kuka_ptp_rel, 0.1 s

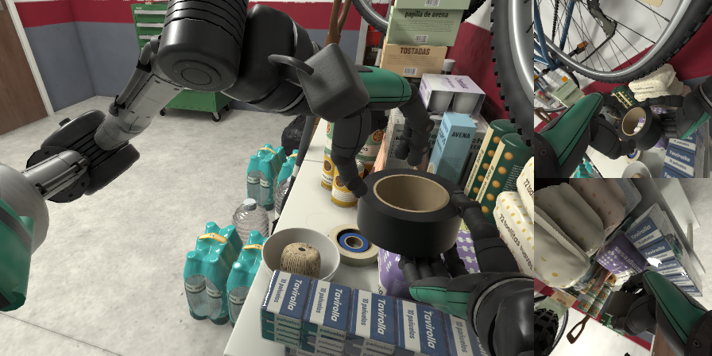R joints 67 13 -48 111 -145 61 12, 597 152 279, 56 80 22, 13 18 -98, 39, tips 15 17 124, 21 76 126, 4 67 125, -12 63 121, -27 68 109. L joints 80 63 -26 142 53 -93 55, 522 197 344, 38 -2 -92, -92 3 -38, 50, tips 15 -14 124, 24 -79 125, 7 -80 125, -10 -40 66, -22 -39 60. Torso joints 67. Camera 279 3 507, 41 75 -52, 88 -48 0

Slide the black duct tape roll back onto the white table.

R: GRIP(24.7)
L: PTP_REL {A1 -0.62, A2 -0.49, A3 -1.09, A4 -0.16, A5 -0.49, A6 -0.39, A7 0.23}
L: GRIP(50.4)
